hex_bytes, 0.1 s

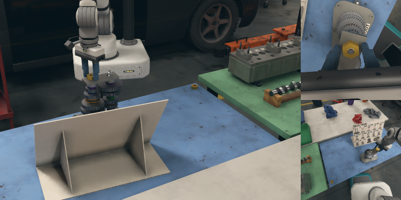R -211 673 1409, 0 100 -1, -78 0 63, 42. Base. Camera 902, 1 48 88, 100 -2 0

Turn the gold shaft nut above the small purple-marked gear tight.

800800800800800800C6B800800800
